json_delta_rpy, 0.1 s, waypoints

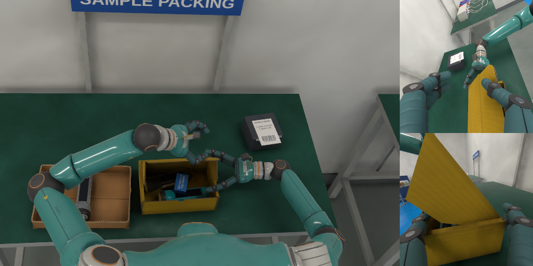R 494 -102 872, 11 99 -13, 99 -11 -4, 126, tips 0 -75 145, 12 74 147, -12 74 146. L 465 -53 1071, 33 -74 -59, -88 -2 -47, 54, tips 0 36 145, 12 -35 147, -12 -35 147. Base. Camera -393 185 2250, 60 -16 -79, -11 -99 11

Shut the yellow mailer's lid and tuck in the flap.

{"right": {"position": {"x": -0.9, "y": -0.5, "z": 0.0}, "thumb": {"thumb_x": 0.0, "thumb_y": 0.6, "thumb_z": 0.1}, "index": {"index_x": 0.0, "index_y": 0.1, "index_z": -0.2}, "middle": {"middle_x": 0.0, "middle_y": -0.5, "middle_z": 0.6}}, "left": {"position": {"x": -39.8, "y": 4.4, "z": -40.0}, "rotation": {"roll": -0.1, "pitch": -0.1, "yaw": 0.2}, "thumb": {"thumb_x": 0.0, "thumb_y": -0.1, "thumb_z": 0.0}, "middle": {"middle_x": 0.0, "middle_y": -0.8, "middle_z": -0.1}}, "base": {"forward": 0.0, "left": -0.4, "turn_left": 0.0}}
